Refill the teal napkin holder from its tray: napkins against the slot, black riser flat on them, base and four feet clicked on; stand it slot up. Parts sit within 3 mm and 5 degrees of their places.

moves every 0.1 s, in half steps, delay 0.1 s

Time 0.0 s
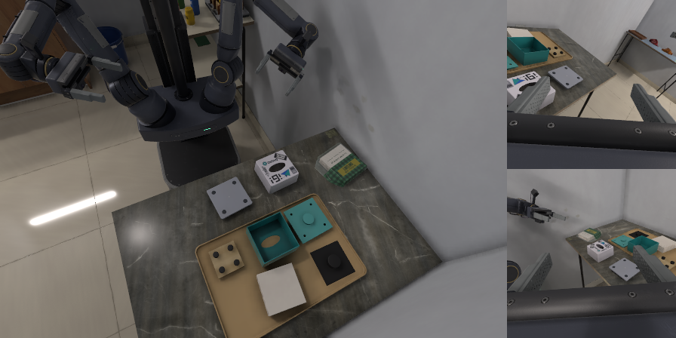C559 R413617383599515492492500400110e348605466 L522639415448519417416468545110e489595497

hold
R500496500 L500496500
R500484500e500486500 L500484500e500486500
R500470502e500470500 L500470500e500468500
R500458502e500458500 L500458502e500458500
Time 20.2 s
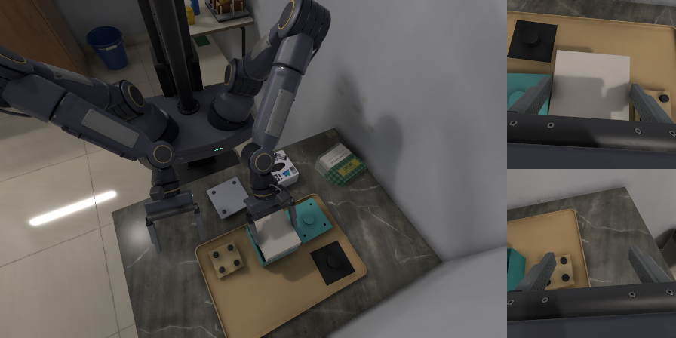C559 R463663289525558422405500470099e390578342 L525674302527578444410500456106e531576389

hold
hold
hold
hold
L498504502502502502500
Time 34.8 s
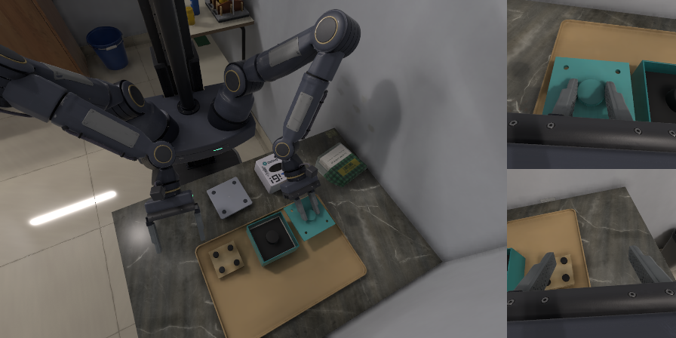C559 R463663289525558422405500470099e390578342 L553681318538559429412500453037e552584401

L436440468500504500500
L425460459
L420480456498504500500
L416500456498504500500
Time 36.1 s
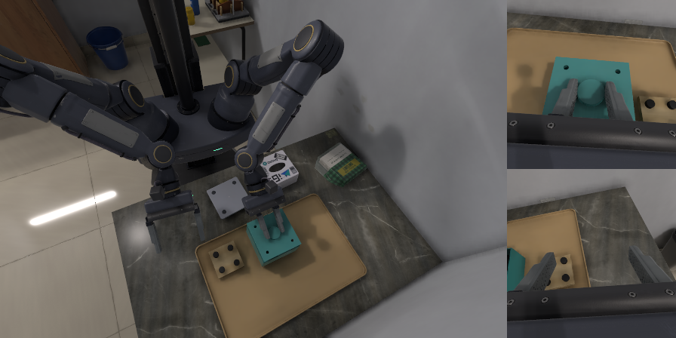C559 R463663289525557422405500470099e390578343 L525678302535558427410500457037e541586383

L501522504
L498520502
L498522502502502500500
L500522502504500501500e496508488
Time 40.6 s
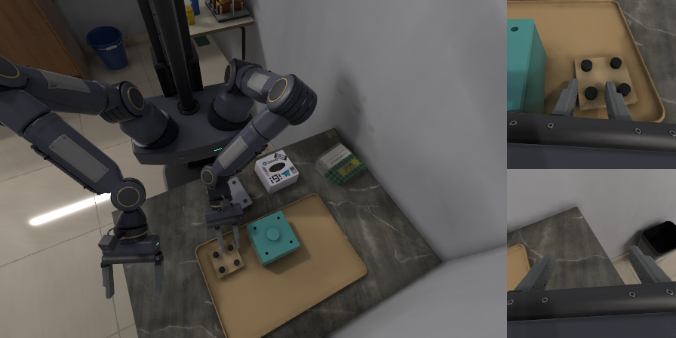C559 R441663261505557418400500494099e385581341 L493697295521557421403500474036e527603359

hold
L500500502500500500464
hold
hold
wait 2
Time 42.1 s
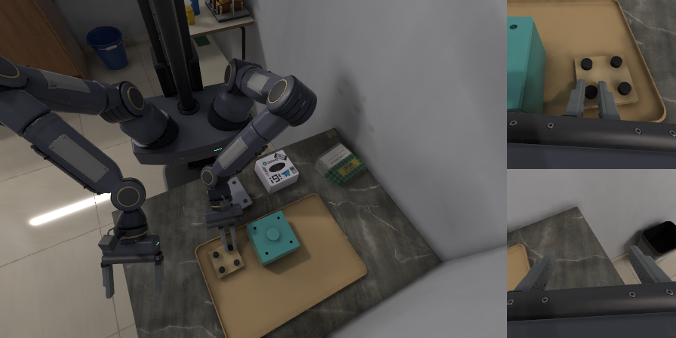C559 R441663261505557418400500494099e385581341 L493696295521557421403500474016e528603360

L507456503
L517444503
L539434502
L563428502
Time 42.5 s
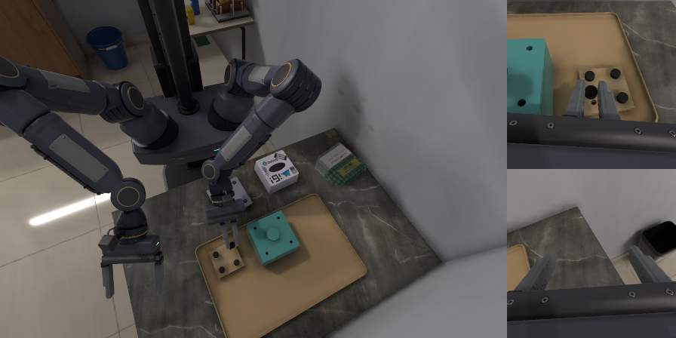C559 R441663261505557418400500494099e385581341 L497685295521557421403500474016e531594368

L584434505
L592446506
L598460507
L600472507
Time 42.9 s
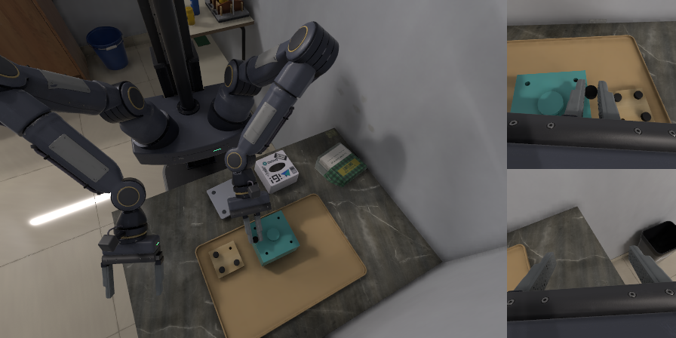C559 R441663261505557418400500494099e384581341 L516673296521557421403500474016e540584385

L600486505
L596500505
L572520505
L545530503
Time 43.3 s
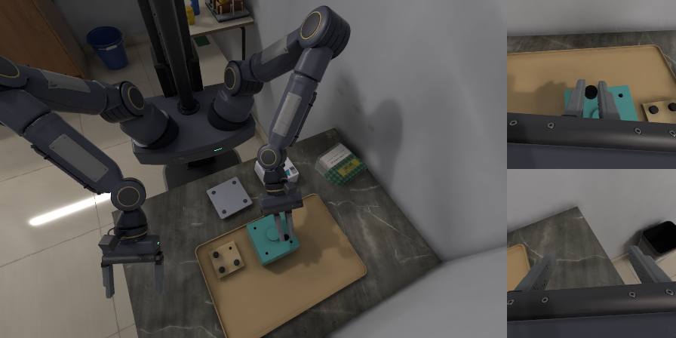C559 R441663261505557418400500494099e385581341 L536673297521557421403500474016e547584394

L518522501498498500500
L504506501
L498500502500500500500
hold
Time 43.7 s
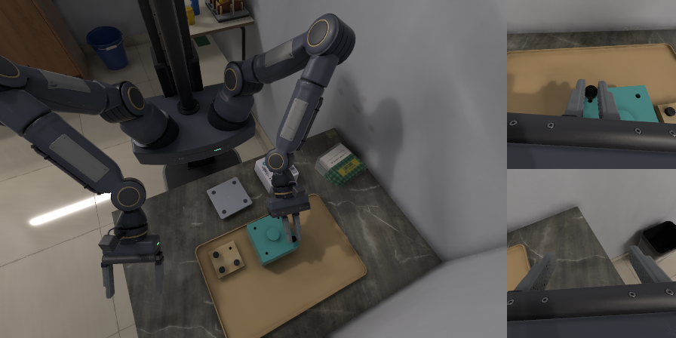C559 R441663261505557418400500494099e384581341 L538677297521557421403500474016e550586393

hold
L498512502
L498526502
L498528502
L498522502
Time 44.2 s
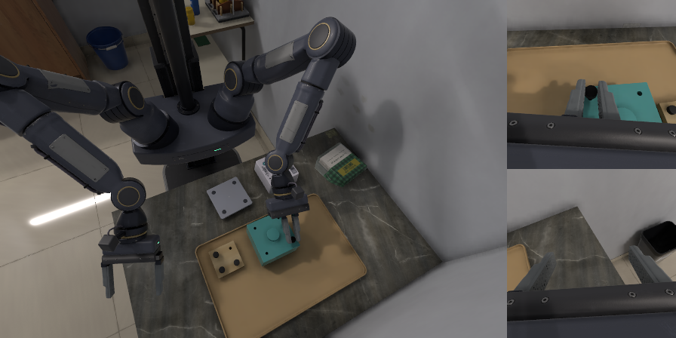C559 R441663261505557418400500494099e385581341 L538680298521557421403500474016e552590390

L498518502502500500500
L498520502504500501500
L498526502506500501500
L499532504509500503500
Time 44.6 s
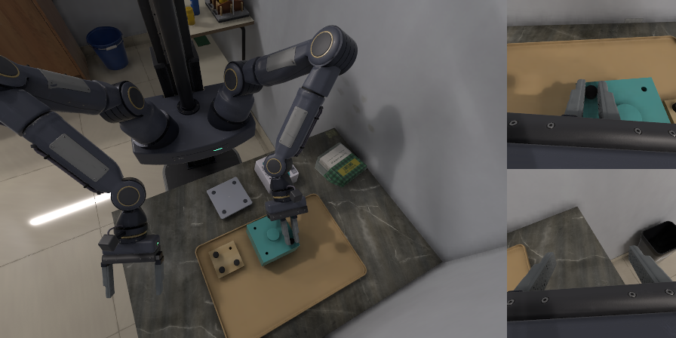C559 R441663261505557418400500494099e385581341 L538683297522557421404500474016e552591389

R500500500 L499532504
L499530504
L499520504507500503500
L499508504504500501500
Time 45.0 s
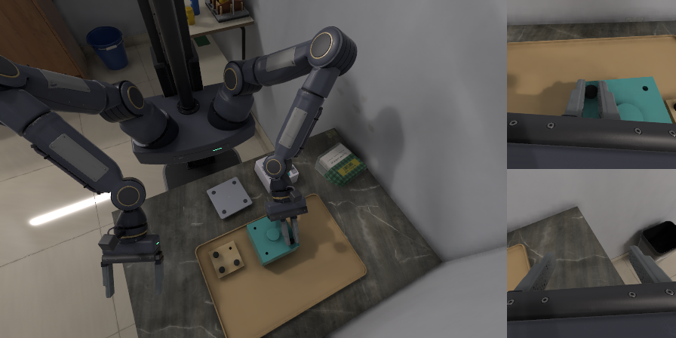C559 R441663261505557418400500494099e385581340 L538683297522557421404501474016e552592389

L498498502500500502500
L498490502498500500500
L498488502
hold
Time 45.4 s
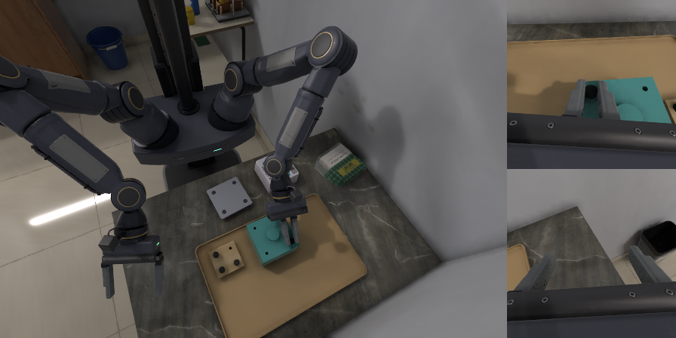C559 R441663261505557418400500494099e384581341 L538683297522557421404500473016e552591389

hold
hold
L500502502
L500506502500500502516
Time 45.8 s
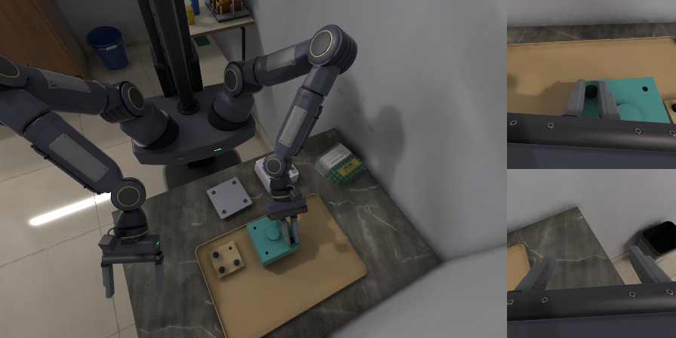C559 R441663261505557418400500494099e384581341 L538682297522557421404501473017e552591389

hold
hold
L498500502
hold
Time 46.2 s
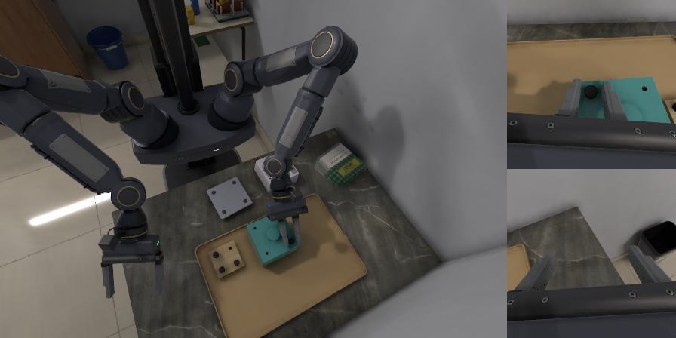C559 R441663261505557418400500494099e384581341 L538683297522557421404500473033e552591389

hold
L500496502
L500486502
L496474501
L473470498498502498500
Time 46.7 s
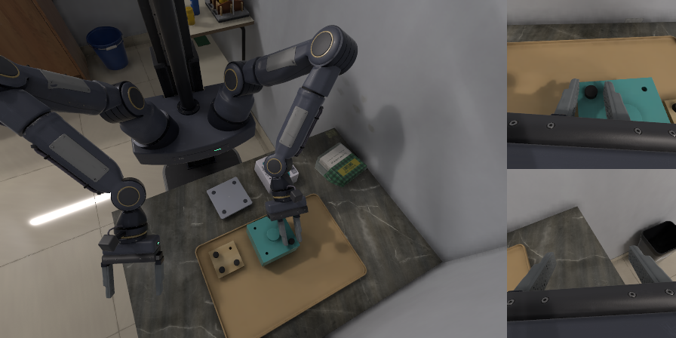C559 R441663261505557418400500494099e384581341 L538681297522557421404500473033e551589390

L447472496e468478489
L418482495500504500500e459486470
L397492492500504500503
L389504491500504500500
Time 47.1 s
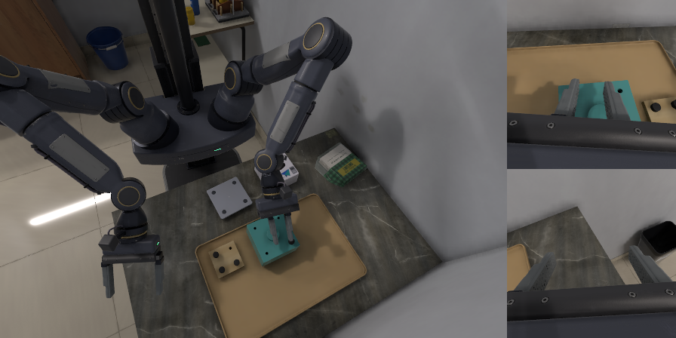C559 R441663261505557418400500494099e384581341 L525677296520557420403500476033e544586385

L389510491500504500500
L389514491500506500500
L389522491
L396530492498504500500
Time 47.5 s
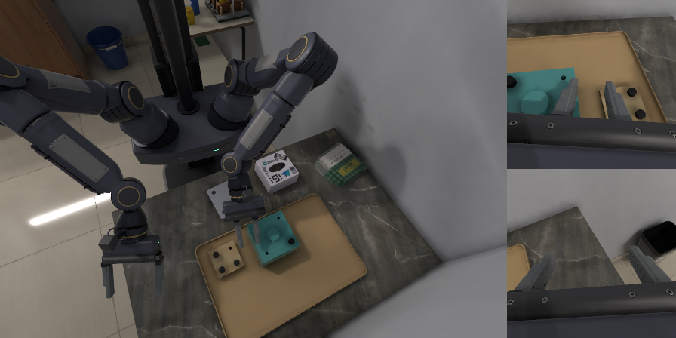C559 R441663261505557418400500494099e385581341 L501680294517557420402500479036e533591372

L402538493498504500500
L428542495498504500500
L455542499
L480526501
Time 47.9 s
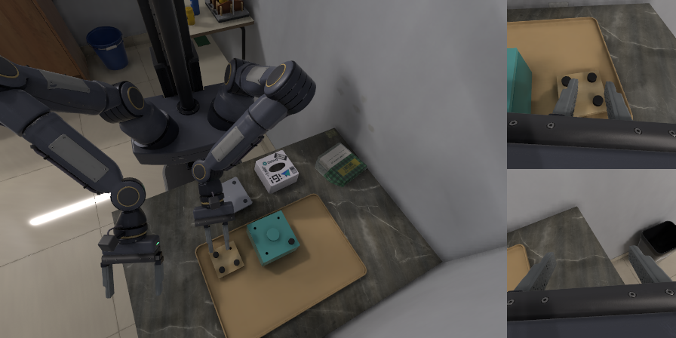C559 R441663261505557418400500494099e385581341 L483688292516556419402500481036e523600360

L494508501
hold
L502498502
hold
hold
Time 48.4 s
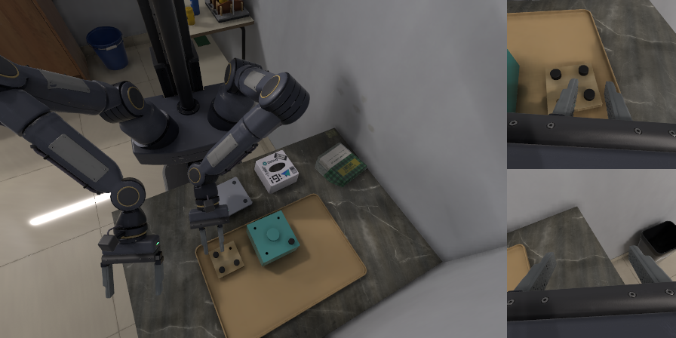C559 R441663261505557418400500494099e384581341 L481690292515556418402500481036e523601359

hold
L502498502
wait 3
L501514496
L502528489
L503532491502500500500
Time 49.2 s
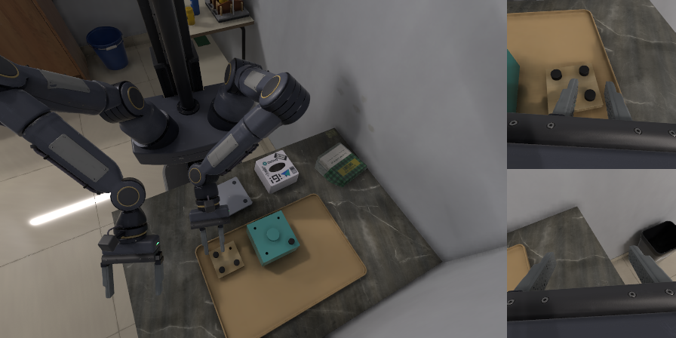C559 R441663261505557418400500494099e384581341 L482693291515556418402500481036e523604357

L502524498
L500512502
hold
hold
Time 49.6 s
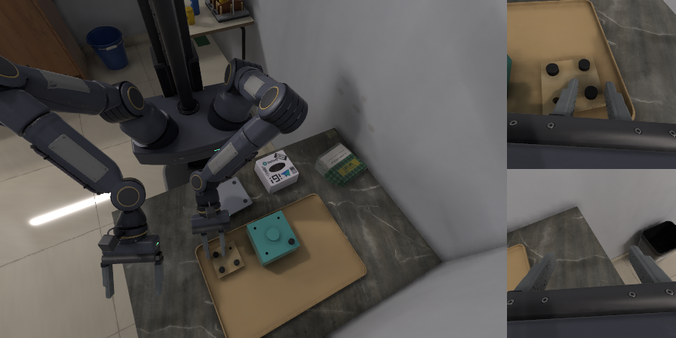C559 R441663261505557418400500494099e384581341 L482697290515557419402500481036e523606356

L500498502500500500465
hold
hold
hold
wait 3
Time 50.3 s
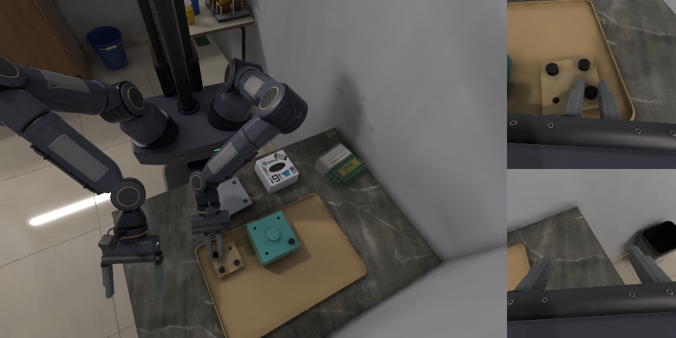C559 R441663261505557418400500494099e384581341 L482697290515557419402500481016e523606356

hold
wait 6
L500488502
L502476502
L514464502
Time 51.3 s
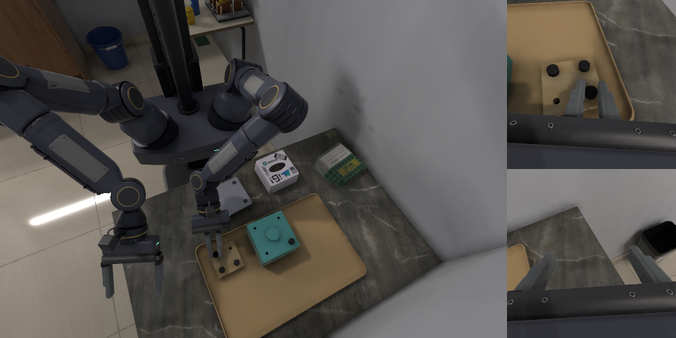C559 R441663261505557418400500494099e384581341 L482695290516557419402500481016e523604357

L533458501
L557454499
L577452500
L589454498
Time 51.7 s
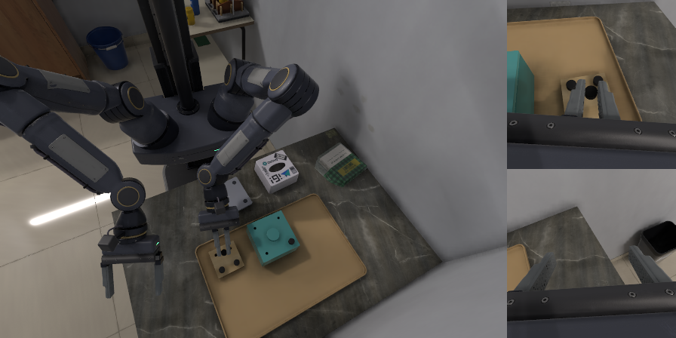C559 R441663261505557418400500494099e384581341 L493685289515557419402500481016e531596366

L593458498
L589466498
L587470498
L575480498
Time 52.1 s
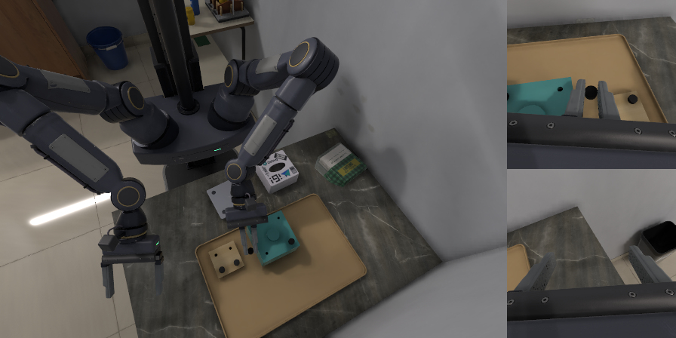C559 R441663261505557418400500494099e384581341 L513678289515557419402500481016e541589379

L553490500
L529496502
hold
hold
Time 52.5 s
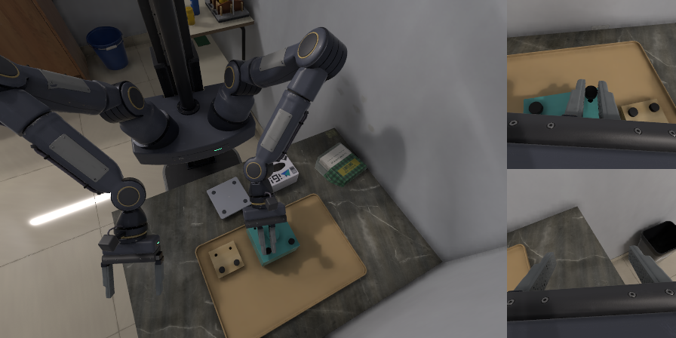C559 R441663261505557418400500494099e384581341 L520677289515557419402500481016e544589382

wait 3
L498498500
hold
L498500502
hold
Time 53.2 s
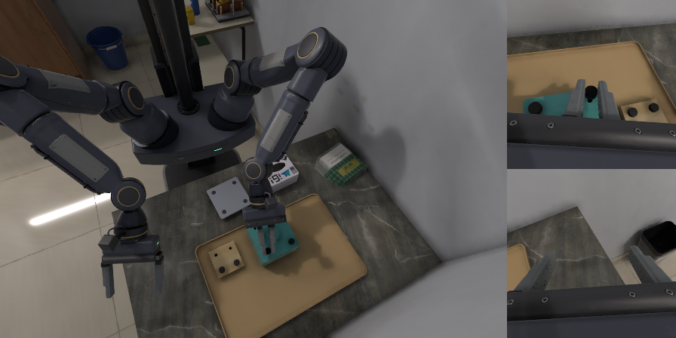C559 R441663261505557418400500494099e384581341 L520677289515557419402500481016e543589382

hold
L500512502e500508490
L500526502e503518481
L498528500
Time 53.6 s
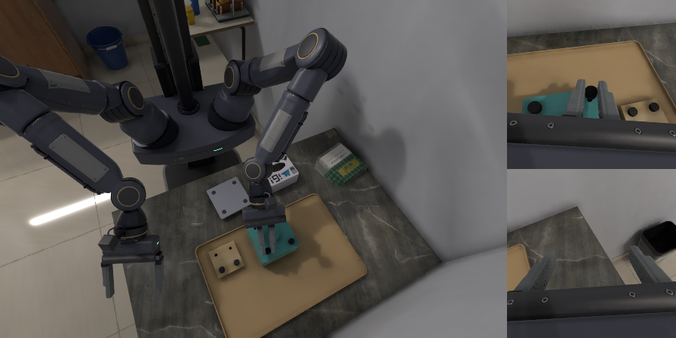C559 R441663261505557418400500494099e385581341 L520679289515557419402500481016e544590380

L498522502
L501518504502500500500
L501520504504500501500
L501526504506500501500
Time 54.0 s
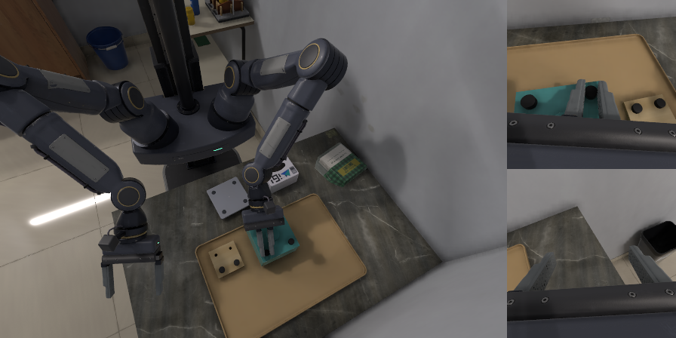C559 R441663261505557418400500494099e384581341 L520683289516557419402500481016e545593378

L501534504509500503500
L501534504
hold
L501520506506500501500
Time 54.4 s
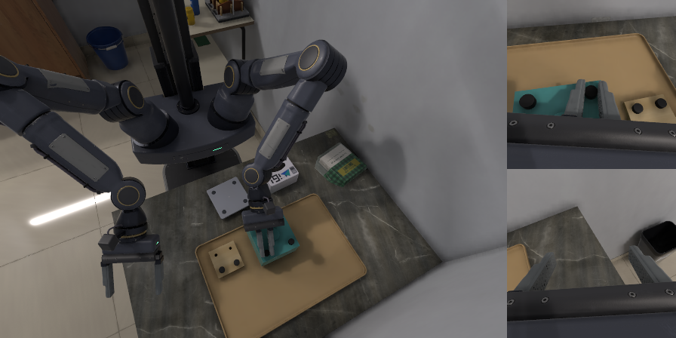C559 R441663261505557418400500494099e385581340 L520683288516557419402500481016e545594378

L501510504504500501500
L501498504502500500500
L501490504500500500500
L501488504498500500500
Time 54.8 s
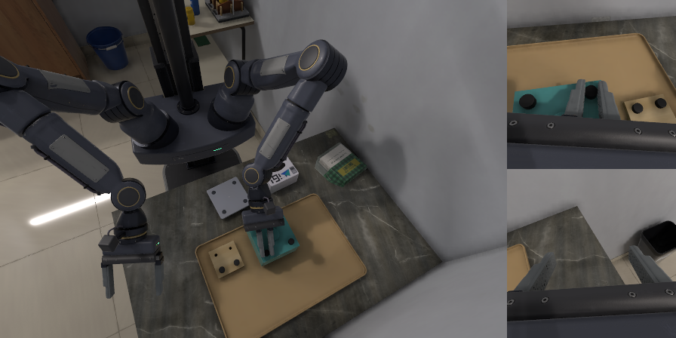C559 R441663261505558418400500494099e385581341 L520683289516557419402500481016e545593378

hold
hold
hold
L500502502
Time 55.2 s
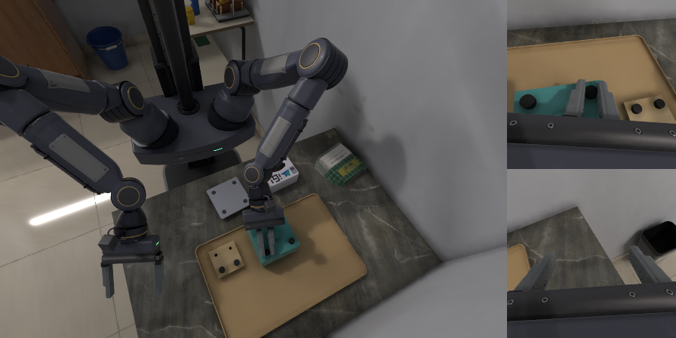C559 R441663261505557418400500494099e384581341 L520682289515556419402500481016e545593379

L500506502500500498516
L500506502
hold
hold
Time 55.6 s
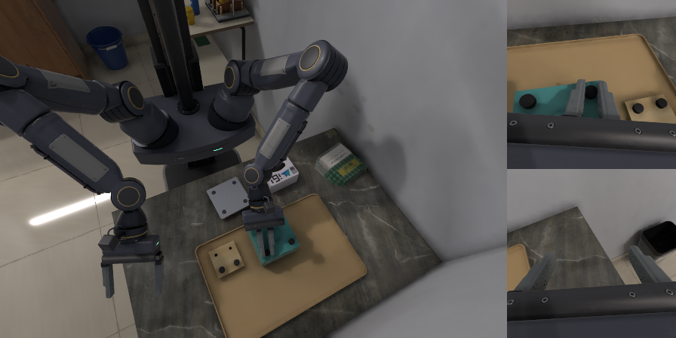C559 R441663261505557418400500494099e384581341 L520683289516556419402501481030e545593378

hold
hold
L498496500
L498486500
L498474502
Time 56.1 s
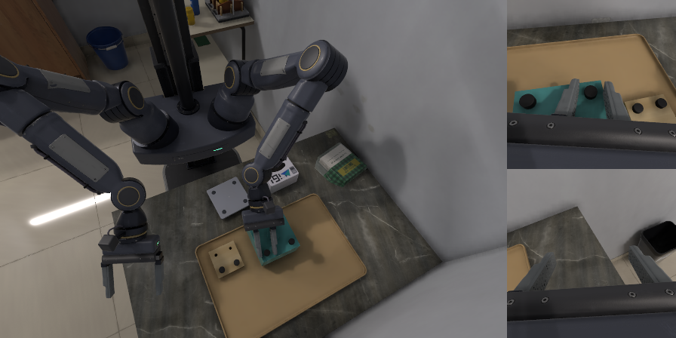C559 R441663261505557418400500494099e384581341 L520682289516556419402501481032e545593378

L494460503500498502500
L486454500500492502500
L469466497500482500500
L452490493500474500503
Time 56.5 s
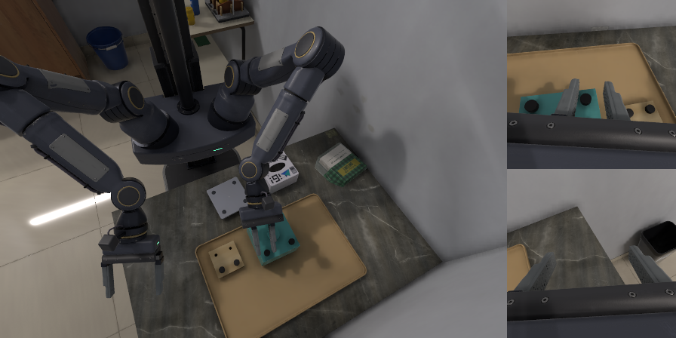C559 R441663261505557418400500494099e384581341 L516674288521556420403500475032e539587380

L442518493500468500500
L441540495502466500500
L441554497502468500500
L447556498500470500500
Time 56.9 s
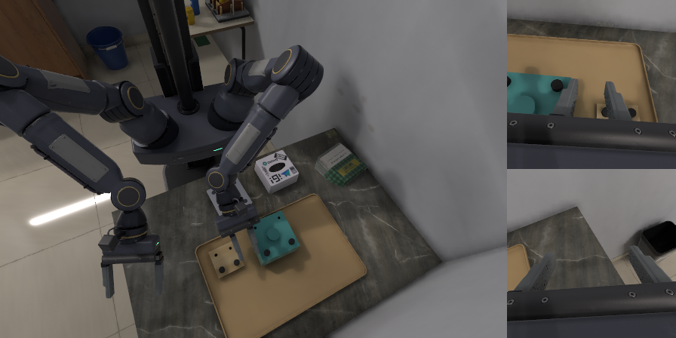C559 R441663261505557418400500494099e385581341 L504682287539557428412500453035e526594365

L460552500500476500500
L474538500500484500500
L488520500
hold
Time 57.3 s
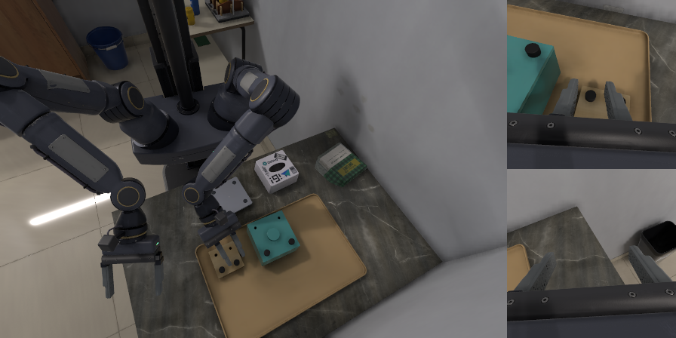C559 R441663261505557418400500494099e385581341 L497690286548557433419500442035e517602356

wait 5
L502498502
hold
hold
hold
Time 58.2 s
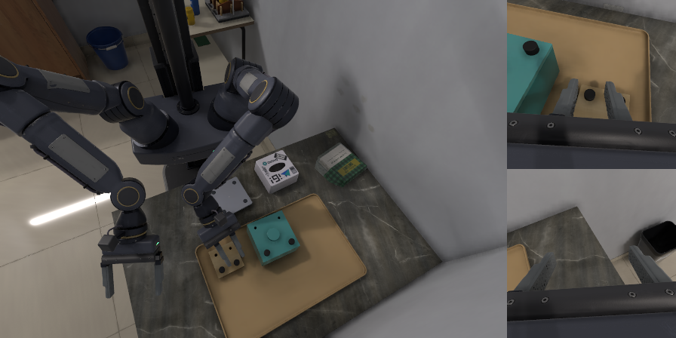C559 R441663261505557418400500494099e384581341 L498690286548557433419500442035e517602356

L504514497
L509528493
L507530495
L502522500
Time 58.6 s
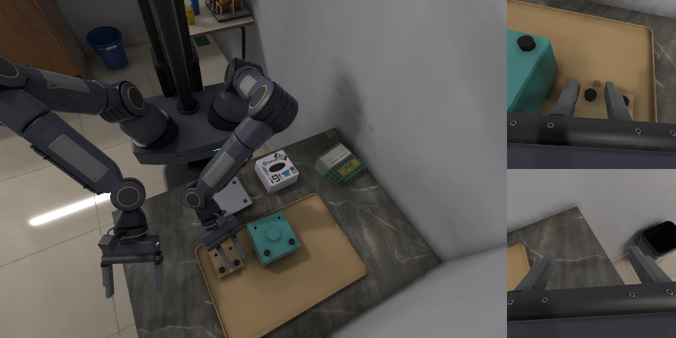C559 R441663261505557418400500494099e384581341 L499695285548557433419500442035e517606354

L500512502
hold
hold
L500498502500500500465
hold
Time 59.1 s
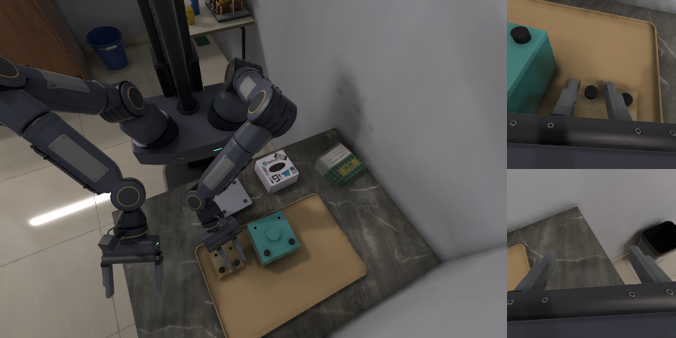C559 R441663261505557418400500494099e384581341 L499697285548557433419500442035e516607353

hold
hold
hold
hold
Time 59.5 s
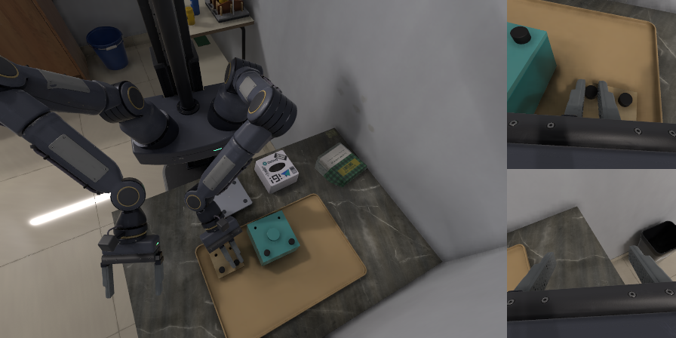C559 R441663261505557418400500494099e384581341 L499697285548557433419500442016e516607353

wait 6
L500488502
L503476504
L506464509
L511454519500504500500
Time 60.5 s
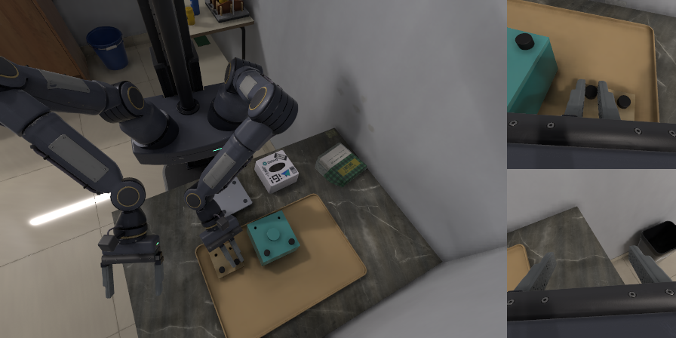C559 R441663261505557418400500494099e384581341 L499693285548557433419500442016e517604355

L517444532500508500500
L527436544500512500500
L533436556500514500500
L536442561500516500500
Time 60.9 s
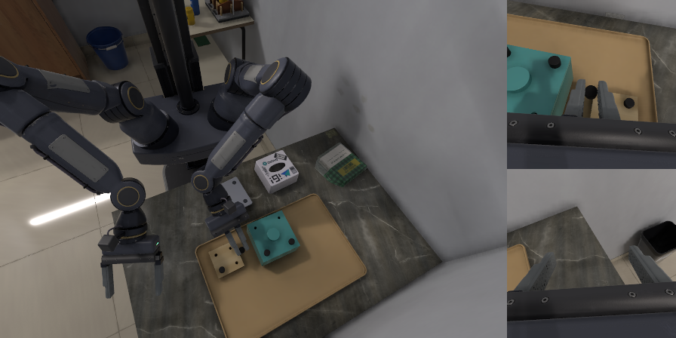C559 R441663261505557418400500494099e384581341 L504680294542557429414500449016e525591367

L536456563500516500500
L536472559500514500500
L528498546500510500500
L517518528500506500500
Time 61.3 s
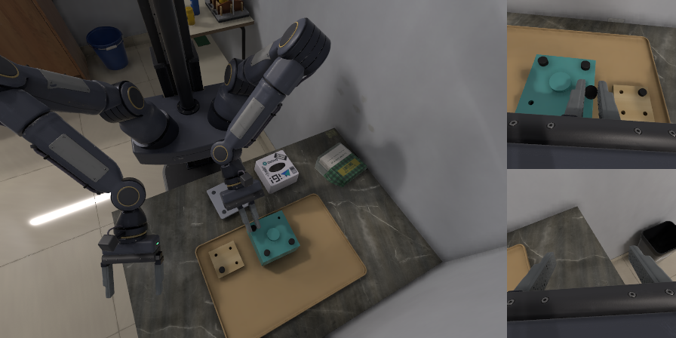C559 R441663261505557418400500494099e384581341 L511674306534557425409500459016e533582381

L508518513500504500500
hold
hold
hold
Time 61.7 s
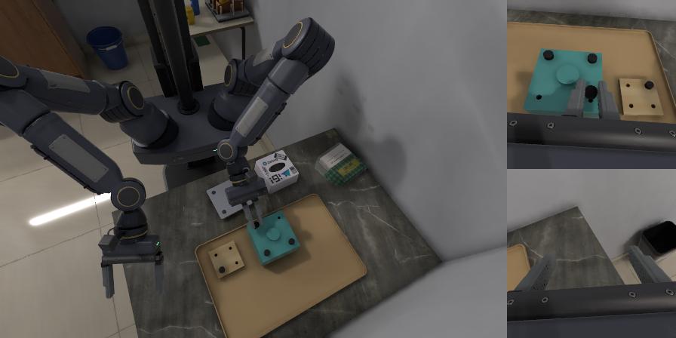C559 R441663261505557418400500494099e385581341 L512677308533557425408500460016e535583381

L498514500
L498528500
L498528502
L500520502
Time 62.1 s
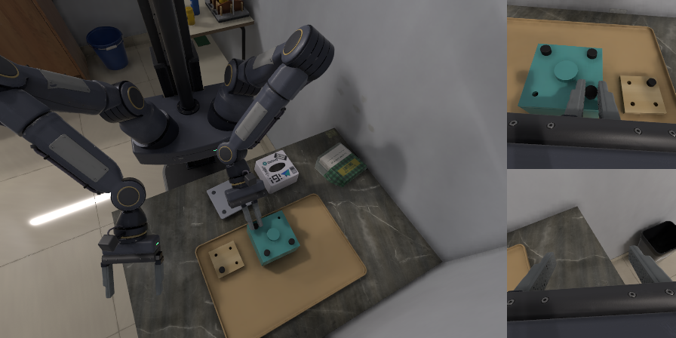C559 R441663261505557418400500494099e385581341 L512681307533557425408500460016e535587377

L501520504502500502500
L500520502504500501500
L499524504507500503500
L499530504509500503500
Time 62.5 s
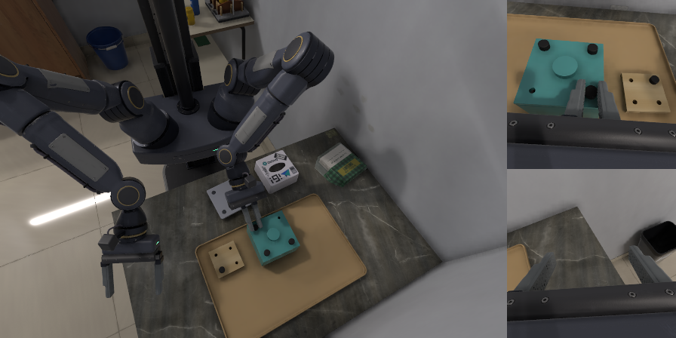C559 R441663262505557418400500494099e385581340 L512683307533557425408500460016e535588375

L499532504
L501528504
L501516504507500503500
L500506502505500503500
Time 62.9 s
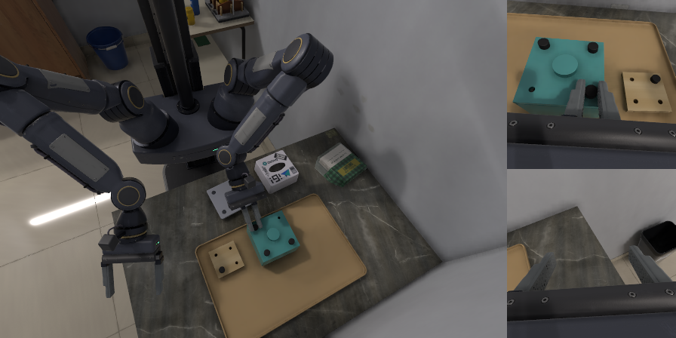C559 R441663261505557418400500494099e385581340 L512683307533558425408500460016e535588375

L500498502500500502500
L500490502498500500500
L500488502
L498490502
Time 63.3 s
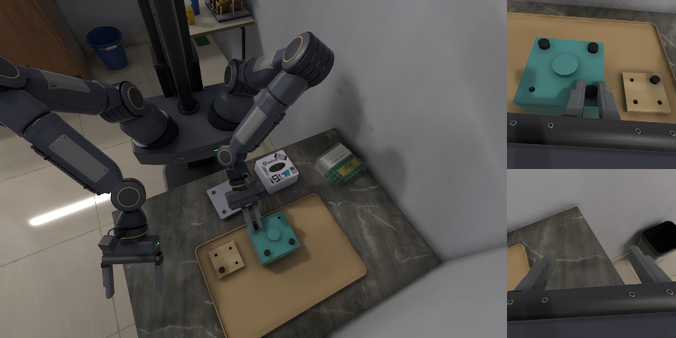C559 R441663261505557418400500494099e384581341 L512682307533558425409500460016e535587376

hold
hold
L500502502
L500506502500500498516
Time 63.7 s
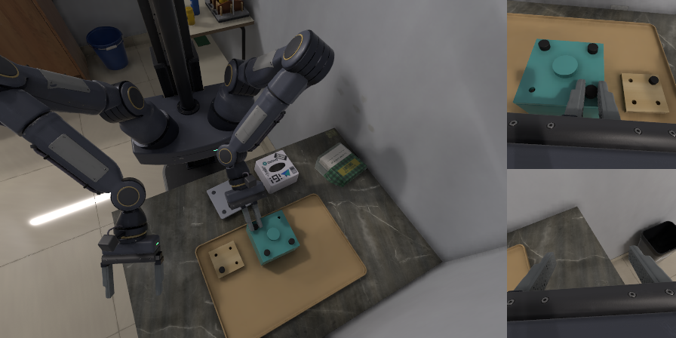C559 R441663261505557418400500494099e384581341 L512682307533558425408500460016e535587376

L500506502
hold
hold
hold
